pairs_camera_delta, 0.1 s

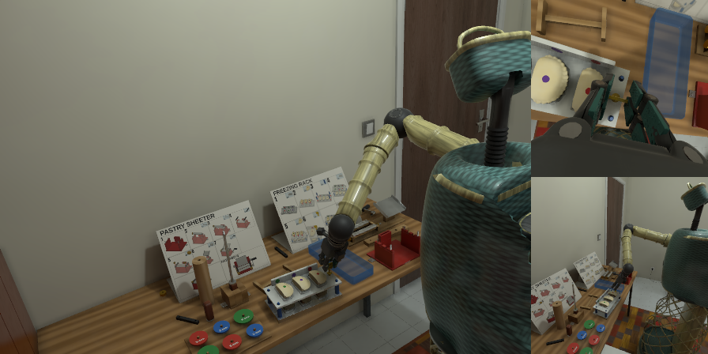R 238 323 1538, -8 67 74, 91 -26 33, 29. Base. Camera 1046, -11 -92 -39

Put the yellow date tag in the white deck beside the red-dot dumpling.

position x=+0 y=+4 z=+1 rotation rx=+0.0 ry=+0.0 rz=+0.1 grip=-29 | base forward=+0 left=+0 turn_left=+0.0
